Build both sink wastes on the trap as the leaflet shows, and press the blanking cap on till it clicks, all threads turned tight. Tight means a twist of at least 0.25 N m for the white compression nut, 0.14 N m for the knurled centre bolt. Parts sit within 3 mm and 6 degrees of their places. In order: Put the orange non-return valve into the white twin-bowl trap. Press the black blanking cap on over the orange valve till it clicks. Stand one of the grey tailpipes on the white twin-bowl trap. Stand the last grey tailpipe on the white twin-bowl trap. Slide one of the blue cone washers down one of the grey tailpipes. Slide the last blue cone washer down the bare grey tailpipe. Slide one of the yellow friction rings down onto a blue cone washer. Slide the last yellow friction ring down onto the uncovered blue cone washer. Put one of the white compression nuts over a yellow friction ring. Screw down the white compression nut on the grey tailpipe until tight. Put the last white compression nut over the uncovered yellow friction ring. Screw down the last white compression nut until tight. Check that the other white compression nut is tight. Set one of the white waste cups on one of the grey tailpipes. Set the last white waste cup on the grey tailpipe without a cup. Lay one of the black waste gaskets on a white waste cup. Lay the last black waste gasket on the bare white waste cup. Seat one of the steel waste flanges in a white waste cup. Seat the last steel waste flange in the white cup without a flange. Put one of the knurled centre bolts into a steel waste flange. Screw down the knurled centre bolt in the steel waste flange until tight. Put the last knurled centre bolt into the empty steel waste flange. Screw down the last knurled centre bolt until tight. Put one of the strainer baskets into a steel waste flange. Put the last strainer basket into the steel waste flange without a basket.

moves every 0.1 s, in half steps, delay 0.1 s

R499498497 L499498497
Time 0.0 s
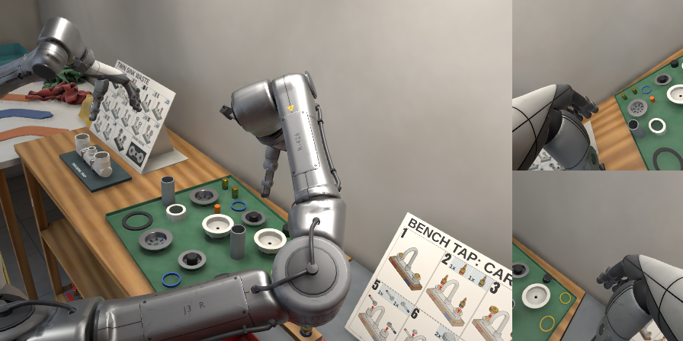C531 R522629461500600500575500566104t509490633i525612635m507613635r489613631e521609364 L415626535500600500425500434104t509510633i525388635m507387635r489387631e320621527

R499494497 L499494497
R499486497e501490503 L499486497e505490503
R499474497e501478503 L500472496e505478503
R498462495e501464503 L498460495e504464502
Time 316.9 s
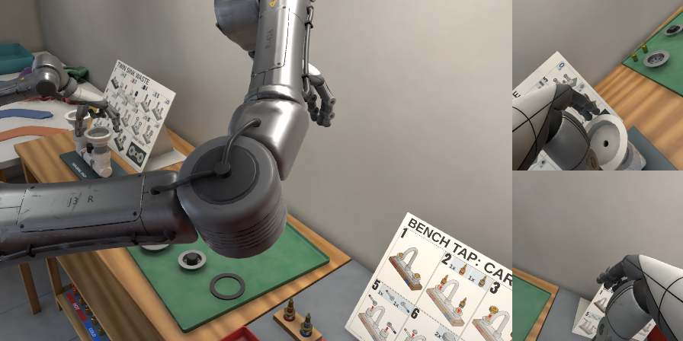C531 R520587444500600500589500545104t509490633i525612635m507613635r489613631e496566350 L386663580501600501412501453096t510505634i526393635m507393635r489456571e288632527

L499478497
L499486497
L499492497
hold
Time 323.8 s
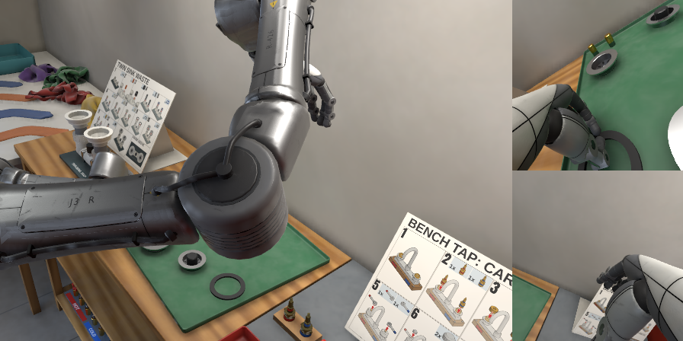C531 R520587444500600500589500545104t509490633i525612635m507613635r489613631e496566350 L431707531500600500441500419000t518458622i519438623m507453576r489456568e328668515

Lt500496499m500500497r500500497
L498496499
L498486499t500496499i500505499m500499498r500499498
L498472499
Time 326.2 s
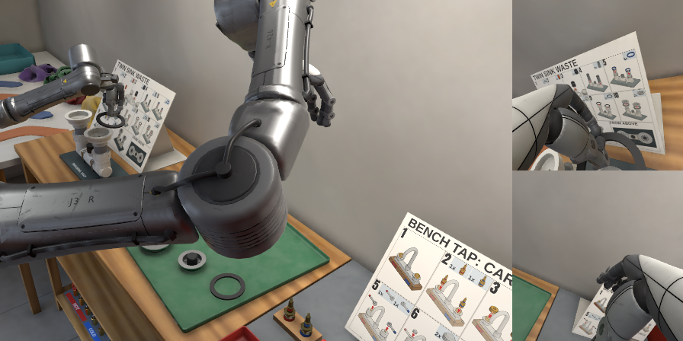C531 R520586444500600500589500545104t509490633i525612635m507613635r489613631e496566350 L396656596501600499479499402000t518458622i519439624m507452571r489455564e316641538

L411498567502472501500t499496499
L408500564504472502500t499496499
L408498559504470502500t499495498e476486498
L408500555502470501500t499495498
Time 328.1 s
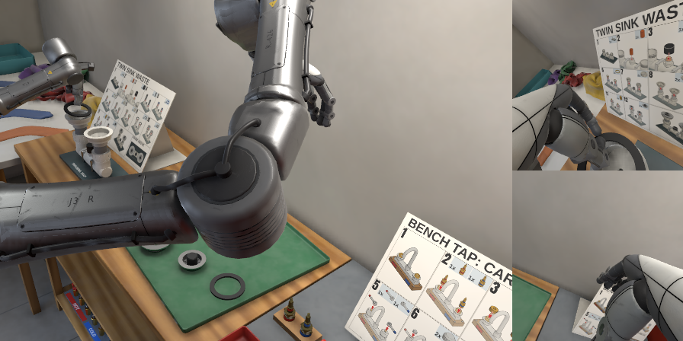C531 R520587444500600500589500545104t509490633i525612635m507613635r489613631e496566350 L360659621500600500518500402000t518458623i519439624m507452571r489455564e306638535

Lt499495498
L497500496t499495498
L497502496t499495498
L498504495t499495498
L500506496t499495498
L499508497t499495498
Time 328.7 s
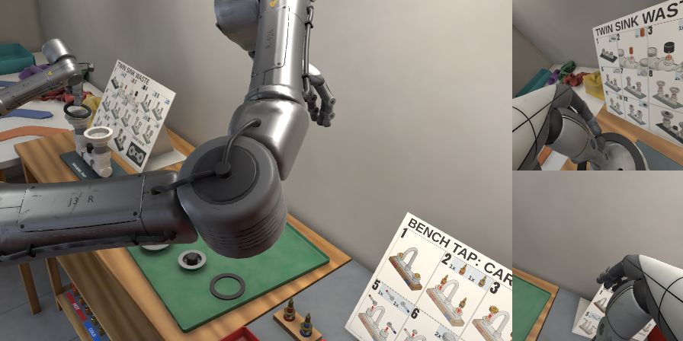C531 R520587444500600500589500545104t509490633i525612635m507613635r489613631e496566350 L360660621500600500518500402000t518458623i519439624m507452571r489455564e306639535

L499508497t499495498
L499510497t499495498
L497510496t499495498
L497508496t499495498
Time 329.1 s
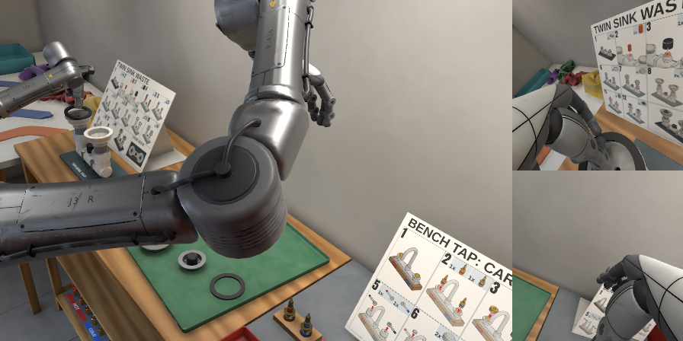C531 R520587444500600500589500545104t509490633i525612635m507613635r489613631e496566350 L360662621500600500518500402000t518458623i519439624m507452571r489455564e306640534

L499508497t499495498
L499506497t499495498
Lt499495498
Lt499496498
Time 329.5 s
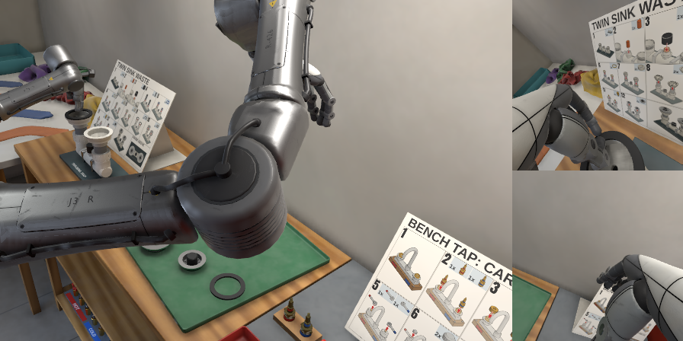C531 R520587444500600500589500545104t509490633i525612635m507613635r489613631e496566350 L360664621500600500518500402000t518458623i519439624m507452571r489455564e306640534

Lt499496498
Lt499496498
Lt499498499i500502499
Lt500500501i500500501
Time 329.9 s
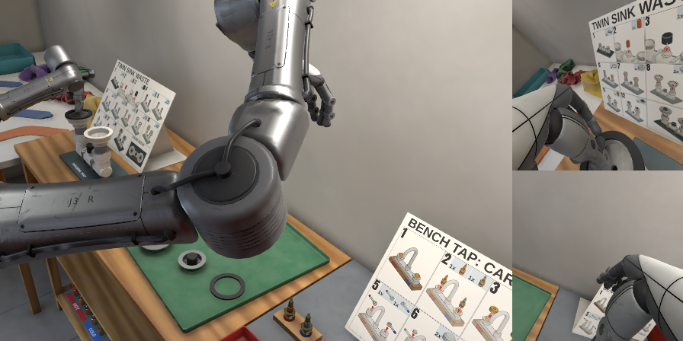C531 R520587444500600500589500545104t509490633i525612635m507613635r489613631e496566350 L360664621500600500518500402000t518458622i519439624m507452571r489455564e306641534

Lt500501500i500499500
hold
Lt500502500i500498500
Lt500502500i500498500
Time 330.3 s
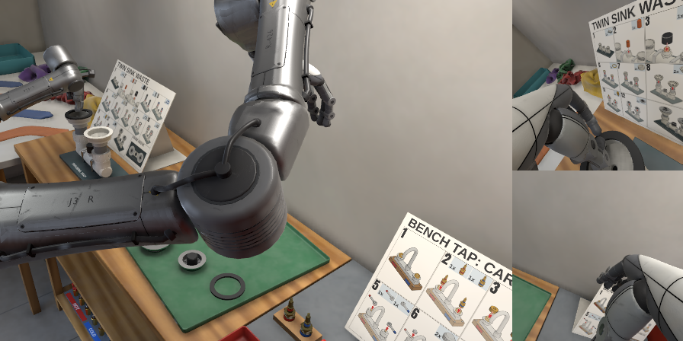C531 R520587444500600500589500545104t509490633i525612635m507613635r489613631e496566350 L360664621500600500518500402000t518459623i519438624m507452571r489455564e306641534

Lt499505500i499495500
Lt499509500i499492500m500501504r500501504
Li499494500m500500506r500501505
Lm500500507r500501506
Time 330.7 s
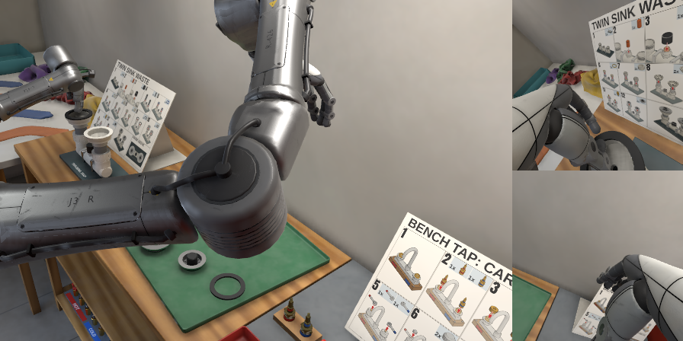C531 R520587444500600500589500545104t509490633i525612635m507613635r489613631e496566350 L360664621500600500518500402005t517464623i519433624m507453572r489456564e306641534

Lm500500505
Lr500500502
Lm500500502r500500501
Lr500500501
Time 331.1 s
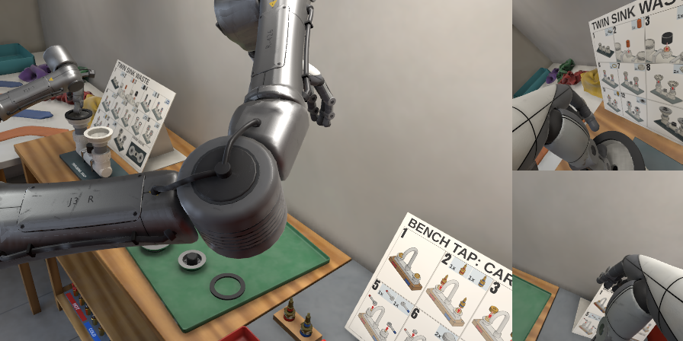C531 R520587444500600500589500545104t509490633i525612635m507613635r489613631e496566350 L360664621500600500518500402011t516469623i518430624m507453580r489456571e306641534

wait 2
L499484497
L502470496
L515456494501504498500
L532448492501510498500e513474523
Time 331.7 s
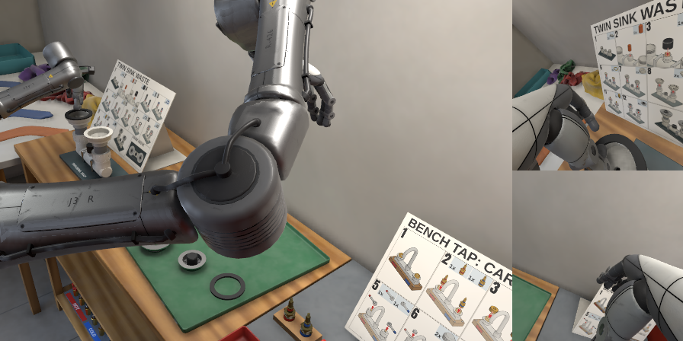C531 R520587444500600500589500545104t509490633i525612635m507613635r489613631e496566350 L360661621500600500518500402011t516469623i518430624m507453580r489456571e306640534

L559446489500518500500
L579450484499526502500
L598458479500530500500
L605462475501530498500
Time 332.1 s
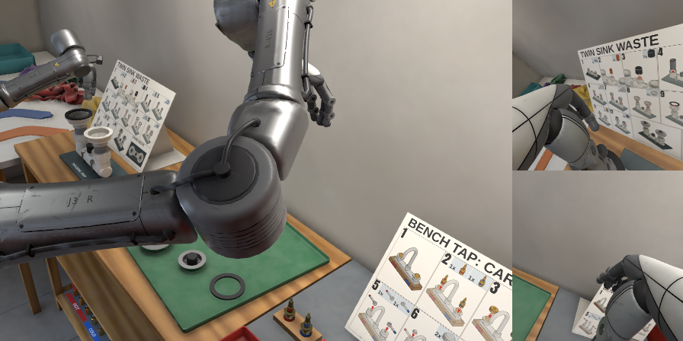C531 R520587444500600500589500545104t509490633i525612635m507613635r489613631e496566350 L374651619500600500503500400011t516469623i518430624m507453580r489456571e310635539

L605466471501530498500
L603466465498532499500
L603466461498530499500
L601466457501530498500
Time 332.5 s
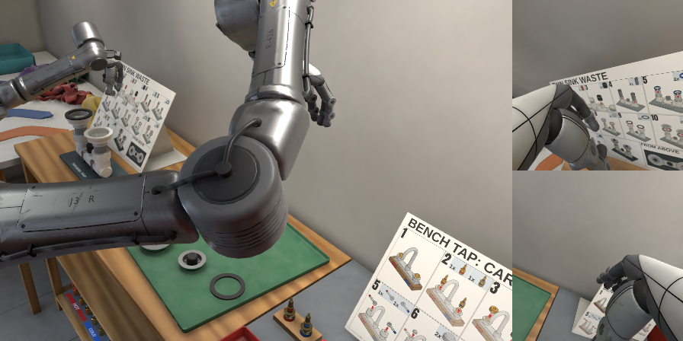C531 R520587444500600500589500545104t509490633i525612635m507613635r489613631e496566350 L396644613499600500481500402011t516469623i518430624m507453580r489456571e321631545

L600468455501530498500
L598468451499528497500
L598466446499526497500
L597466444499526497500
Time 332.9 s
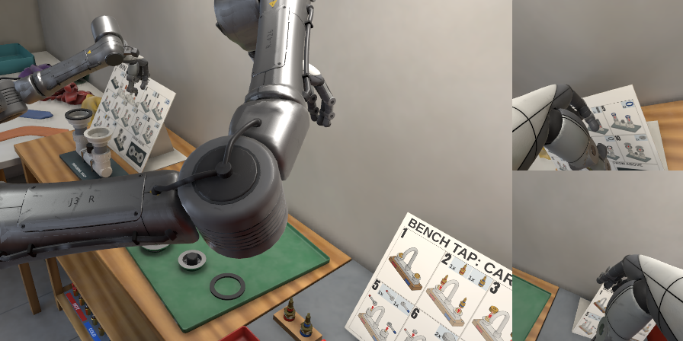C531 R520587444500600500589500545104t509490633i525612635m507613635r489613631e496566350 L417638604500600500462500408011t516469623i518430624m507453580r489456571e333629549

L594470440501526498500e568486510
L592476436501526498500
L589484430498526499500
L588492427498524499500
